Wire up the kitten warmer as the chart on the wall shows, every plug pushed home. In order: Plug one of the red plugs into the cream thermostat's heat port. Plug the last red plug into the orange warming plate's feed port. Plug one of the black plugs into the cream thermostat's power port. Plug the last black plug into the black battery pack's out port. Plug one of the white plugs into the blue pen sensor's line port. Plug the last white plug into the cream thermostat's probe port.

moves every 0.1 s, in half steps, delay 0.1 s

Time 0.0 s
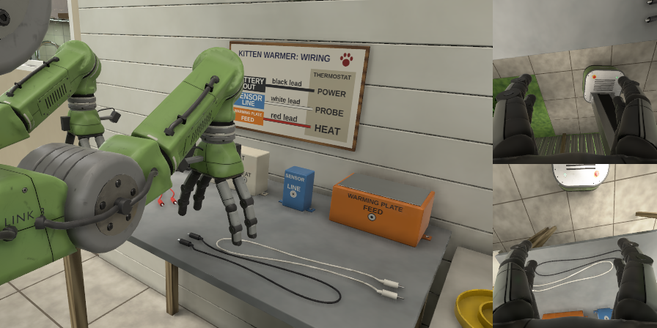C518 R489577401500600500427500569126t518426647i518574647m482574647r482426647e461539333 L407577460500600500573500431126t518574647i518426647m482426647r482574647e384542392

R500498498 L500498498
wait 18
B503502501
B509506503
B518513505
B527520508
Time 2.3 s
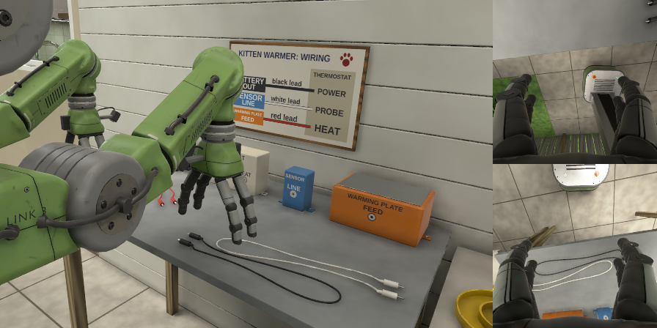C518 R489577402500600500427500569126t518426647i518574647m482574647r482426647e461539336 L407577461500600500573500431126t518574647i518426647m482426647r482574647e384542394

B535526510
B542531512
R499502506 B548535514
B552538516
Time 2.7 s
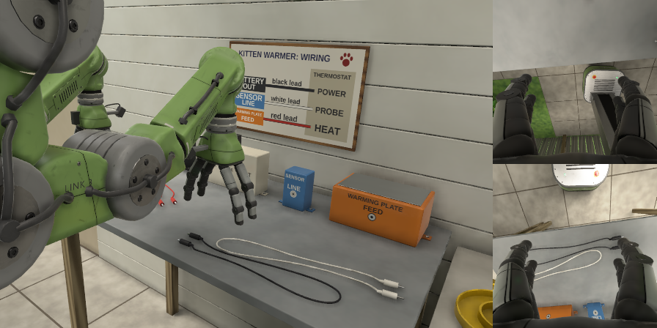C518 R489577422500600500425500567126t518426647i518574647m482574647r482426647e463539355 L405577479500600500575500434126t518574647i518426647m482426647r482574647e384542410

B553539516
B554539516
B553539516
B551538515
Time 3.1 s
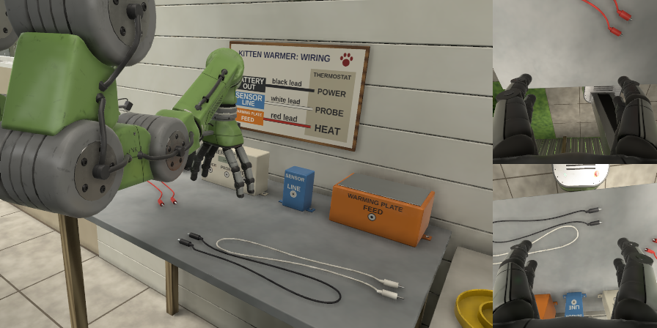C518 R488577455500600500422500563126t518426647i518574647m482574647r482426647e465539386 L401577508500600500578500437126t518574647i518426647m482426647r482574647e384542438

B547535514
B542530512
B535525511
B527520508
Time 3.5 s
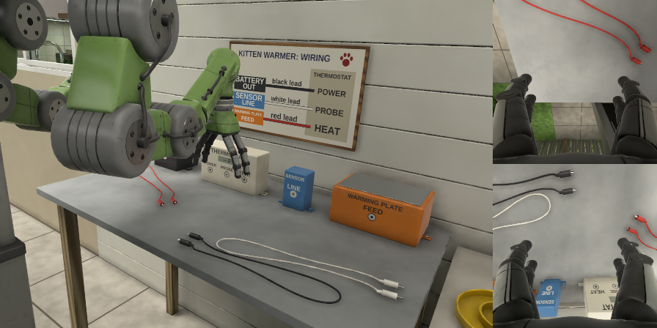C518 R485577485500600500420500560126t518426647i518574647m482574647r482426647e466539413 L396578533500600500580500440126t518574647i518426647m482426647r482574647e382542462

B519514506
B510507503
hold
hold
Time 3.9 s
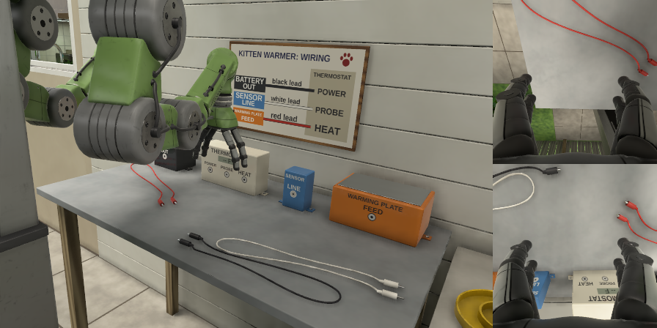C518 R484577497500600500419500558126t518426647i518574647m482574647r482426647e465539425 L394577544500600500581500442126t518574647i518426647m482426647r482574647e381542472

hold
hold
hold
hold
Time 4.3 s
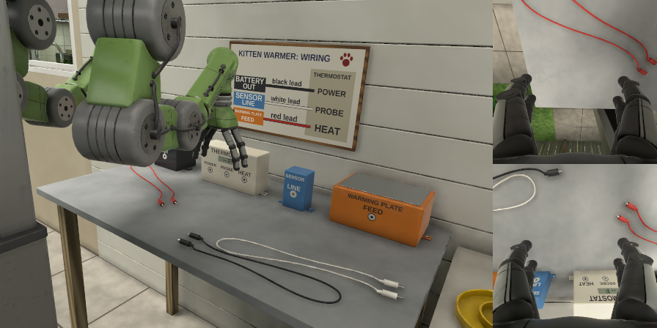C518 R484577495500600500419500558126t518426647i518574647m482574647r482426647e465539425 L394577542500600500581500442126t518574647i518426647m482426647r482574647e381542472

hold
hold
hold
R501498496500498500500 L501498496500502500500t500499500i500501500m500501500r500499500
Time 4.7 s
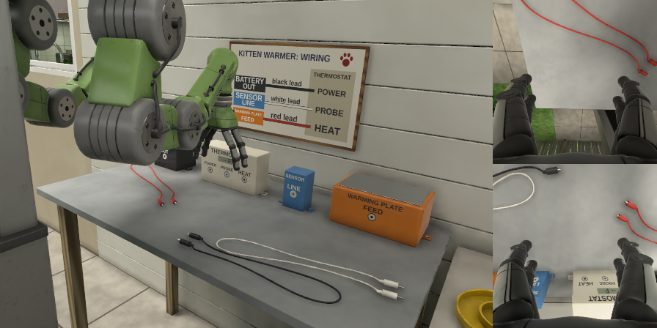C518 R484577496500600500419500558126t518426647i518574647m482574647r482426647e465539425 L394577543500600500581500442126t518574647i518426647m482426647r482574647e381542472

R507502493500490500500t500506500i500494500m500494500r500506500 L504500497500510500500t500494500i500506500m500506500r500494500
R512504488500476500500t500512500i500489500m500489500r500511500e503510493 L507502497502524500500t500488500i500512500m500512500r500488500e500500502
R524508475500456500500t500511500i500489500m500489500r500511500 L515506491502544500500t500489500i500512500m500512500r500488500
R534510465500436500500t500509499i500489499m500489499r500511499 L520508486502564500500t500491500i500511500m500511500r500489500
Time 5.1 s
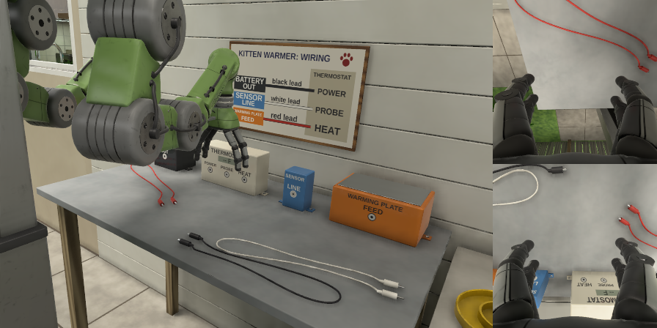C518 R485577495500600500414500551120t518432647i518568647m482568647r482432647e466540425 L395577543500600500576500435120t518568647i518432647m482432647r482568647e381542472

R544514455500418500500t500506500i500489500m500489500r500511500 L525508483504580499500t500494500i500511500m500511500r500489500
R549516450500406500500t500505500i500489500m500489500r500511500 L529510482504592499500t500495500i500511500m500511500r500489500
R551518447500402500500t500506500i500488500m500488500r500512500 L531512484504596497500t500495500i500511500m500511500r500489500
R551518449500402500500t500507500i500489498m500489498r500511498 L532512486502596498500t500493500i500511498m500511498r500489498
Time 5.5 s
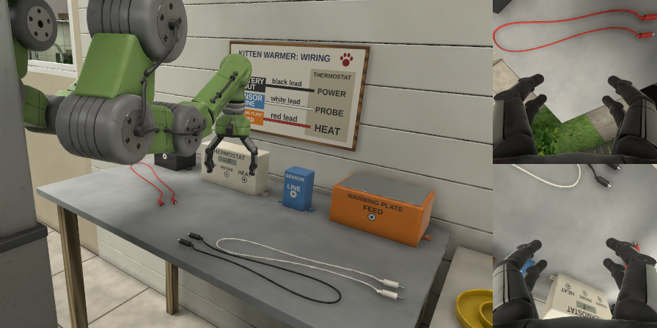C518 R494580486500600500400500495096t518442647i518554647m482554647r482446647e466540418 L400580540501600502529502404095t518557647i518446647m482446647r482554647e382547470

R549518450500402498500t500508500i500489494m500489494r500511494 L530512486502598498500t500492499i500511493m500511493r500489493
R549516450500400498500t500508500i500488488m500488488r500512488 L530512484501598496500t500492499i500512488m500512488r500488488
R551518449500400498500t500508499i500487486m500487486r500513486 L530514484499596496500t500491498i500513486m500513486r500488486
R551518449500402500500t500509494i500489489m500489489r500511489 L530512484499596496500t500491495i500511490m500511490r500489490
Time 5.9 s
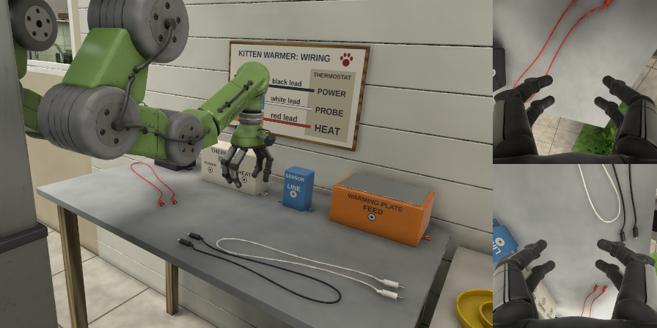C518 R505584476500600500429500429072t518451647i518539641m482539641r482461641e467542412 L407583537505600502458503409072t518548646i518461641m482461641r482539641e382550469

R551518447500402498500t500509491i500490495m500490495r500510495 L530512484499598496500t500491492i500510495m500510495r500490495
R549516450500402498500t500510488i500497498m500497498r500503498 L530512486499598496500t500490488i500503498m500503498r500497498
R544514455500412498500t500511489i500496500m500496500r500504500 L532512486499596496500t500489489i500504499m500504499r500496499
R538512462500424498500t500510493 L531512484497596496500t500490493
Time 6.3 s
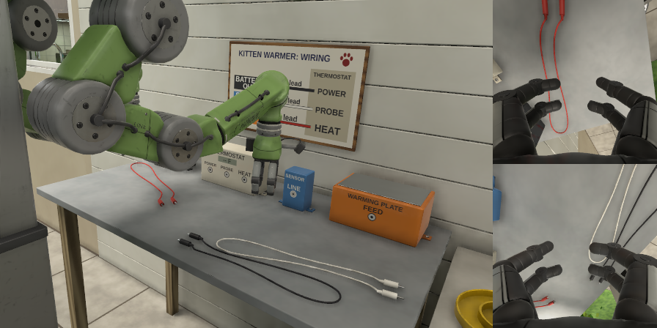C518 R516588465500600500495500400048t518463638i518527631m482527631r482473631e467543408 L414585534506600497408505460048t518536638i518473631m482473631r482527631e383551469

R527510472500444500500t500508496i500498500m500498500r500502500 L530512484495598497500t500492497i500502500m500502500r500498500
R515506483500466500500t500500501i500492497m500492497r500508497 L530512486497598496500t500500502i500508498m500508498r500492498
R506502491500484498500t500502500i500500499m500500499r500500499 L532512486498598498500t500498499i500500501m500501500r500499500
Ri500501500m500501500r500499500 L531512484496596499500t500499499i500499500m500499500
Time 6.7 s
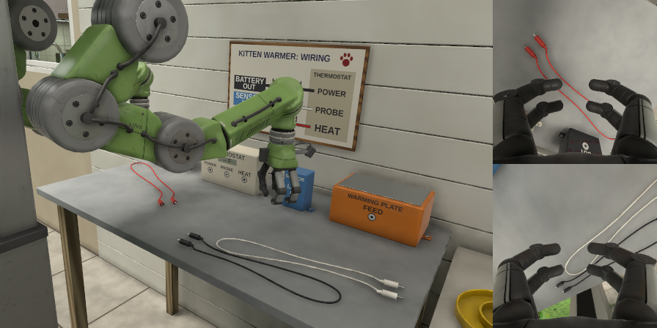C518 R523591459499600500537501407035t518473631i518524630m482524630r482476630e468543407 L421588531504599490405507531034t518526632i518476630m482476630r482524630e385549471

R500498498 L531512484496596499500r500503501
L531512484498598500500
L531512484498598500500
L531512484496596501500
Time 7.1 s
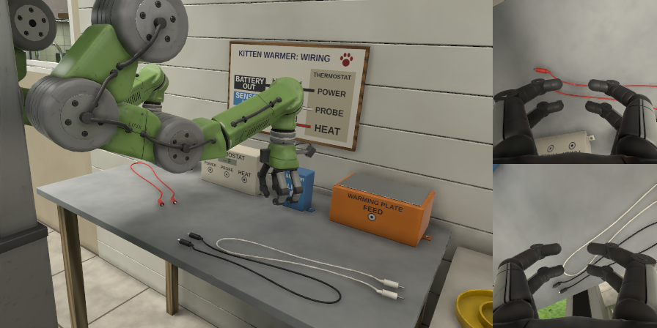C518 R523591459500600500539500408034t518474631i518525630m482525630r482475630e467543407 L427591528495599488450508586034t518525631i518475630m482475630r482524630e389548473

L531512484496596503500
L531510484498596502500e515502495
L529512482498596502500e510500490
L529512482500596502500e508502486
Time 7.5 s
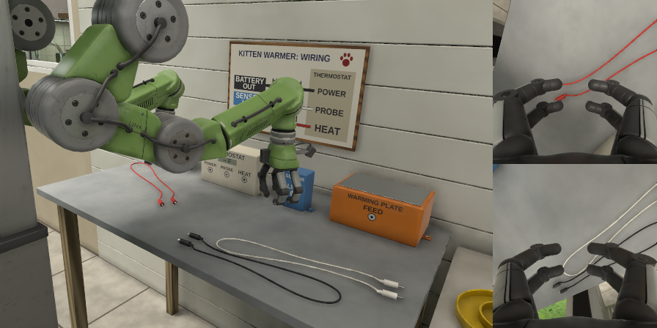C518 R523591459500600500539500408034t518474631i518525630m482525630r482475630e467543407 L434594525485599492519511598034t518525631i518475630m482475630r482524630e393548473

L527516483500592502500e503506485
L526520485500582502500e501514485
Re502502502 L518526488500564502500e500524488
L511528492500544500500
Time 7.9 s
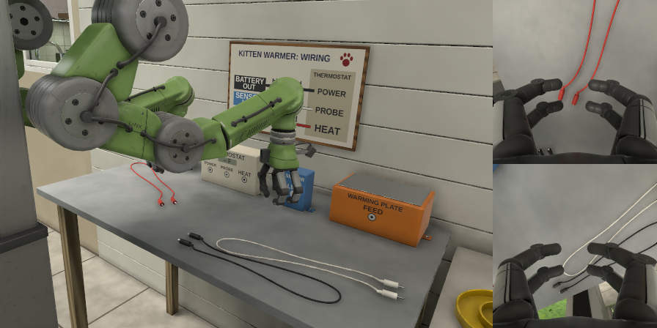C518 R523591458500600500539500408034t518474631i518525630m482525630r482475630e467543407 L440598522481598503575512565034t518525631i518475630m482475630r482525630e394549470

L505524495500522498500
L502520498
L500510498502502500500
hold
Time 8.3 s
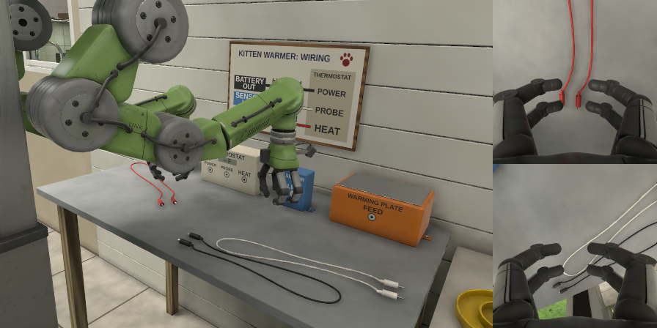C518 R523591459500600500539500408034t518474631i518525630m482525630r482475630e467543407 L442603521482598507587512548034t518525631i518475630m482475630r482525630e394554469

L498500498500500500500
hold
hold
hold
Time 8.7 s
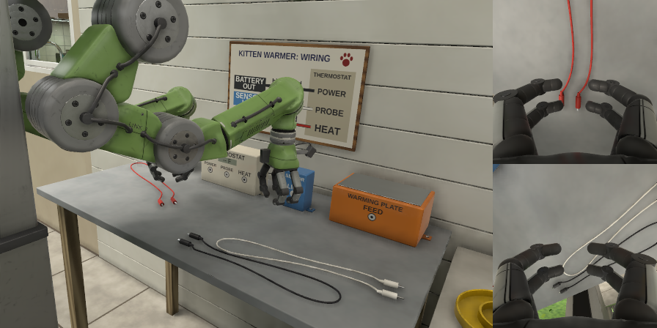C518 R523591458500600500539500408034t518474631i518525630m482525630r482475630e467543407 L442604521482598507587512548034t518525631i518475630m482475630r482525630e394554469

R498498498 L498498498
hold
hold
R498498498
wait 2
L500508498t500494500i500505500m500504500r500495500
L501522496
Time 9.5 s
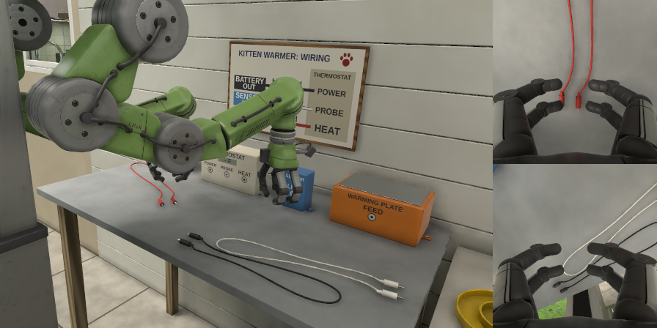C518 R523591458500600500539500408034t518474631i518525630m482525630r482475630e467543407 L442604521482598507587512548034t518525631i518475630m482475630r482524630e394554469

L503538495m500504500r500495500
L505550495t500497500i500504500m500504500r500496500
L503550495m500504500
L502542498t500501500i500500501m500501500r500499500
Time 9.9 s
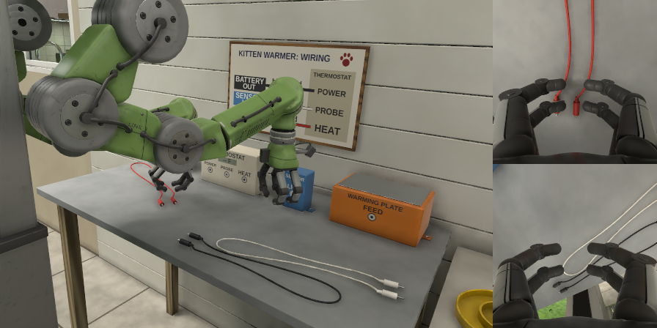C518 R523591458500600500539500408034t518474631i518525630m482525630r482475630e467543407 L443613520482598507587513548022t518519631i518481630m482480630r482519630e394558468

L500530498t500499498i500505498m500505498r500494498
L500516498t500499500i500501500m500501501r500499500
L500506498t500498499i500504498m500504499r500496498
Lt500495499i500507498m500506498r500494498
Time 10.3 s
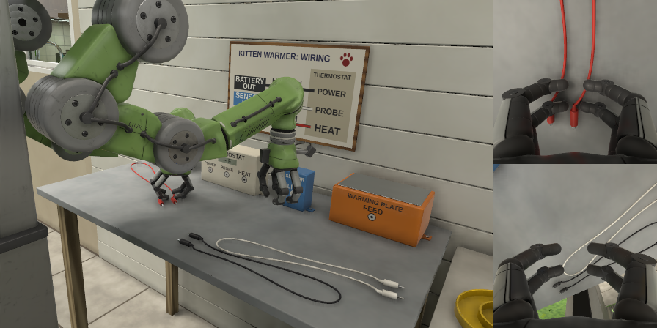C518 R523591458500600500539500408034t518474631i518525630m482525630r482475630e467543407 L444619520482598507587513548019t518518630i518483630m482483630r482515629e394560468

Lt500497499i500505498m500505498r500496499
Li500503499
Lt500496499i500506498m500506498r500494498
Lt500500502i500499503m500499503r500501503
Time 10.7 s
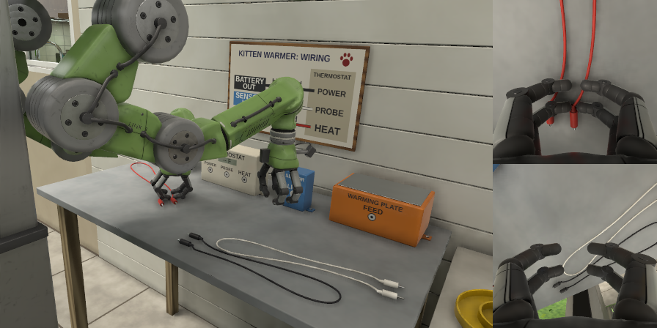C518 R523591458500600500539500408034t518474631i518525630m482525630r482475630e467543407 L444619520482598507587512548010t518515629i518488628m482488628r482511628e394560468

Lt500497502i500502503m500502503r500498503
Lt500497502i500502503m500496503r500498503
Lt500495501i500504501r500497502
L498500498t500495500i500505500r500496501
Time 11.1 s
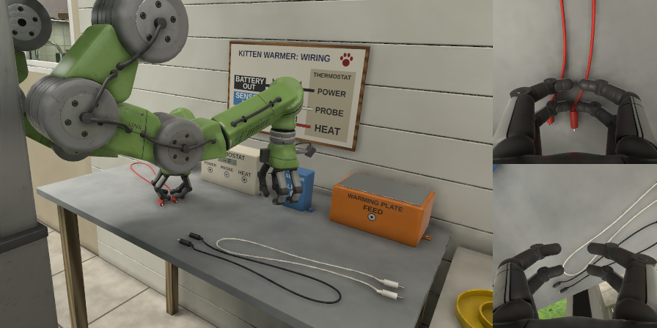C518 R523591458500600500539500408034t518474631i518525630m482525630r482475630e467543407 L444618520482598507587512548004t518511631i518491631m482488631r482508630e394560468

Lt500495500i500505500r500495501
Lt500495500i500505500r500495500
Lt500495499i500506499r500495500
Lt500495499i500506499
